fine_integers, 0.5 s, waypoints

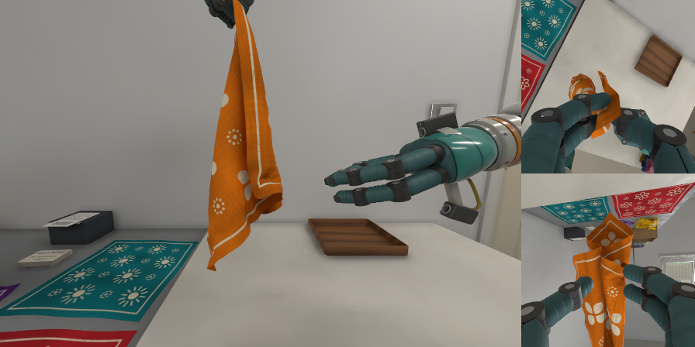R 438 -104 1039, 16 94 -31, -99 17 0, 30, tips 0 -24 146, 12 23 147, -12 23 147. L 477 33 1264, 31 -13 -94, 40 -88 25, 0, tips 0 4 143, 12 -6 145, -12 -6 145. Base. Head 0 8. Camera 200 0 1084, 99 0 -14, 0 -100 0
43803,-10425,103925,-12884,15279,9435,3004,0,-2390,14550,1151,2308,14676,-1152,2340,14693,47739,3317,126439,28417,6614,4043,0,0,386,14259,1151,-553,14465,-1151,-586,14478,0,0,0,10,1386

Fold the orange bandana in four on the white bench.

43345,-10577,103485,-13720,14761,10049,2971,0,-2367,14554,1151,2362,14685,-1152,2352,14687,47554,3501,126434,29334,1470,4269,0,0,-554,13774,1152,264,14092,-1151,180,14136,5,-20,0,10,1384
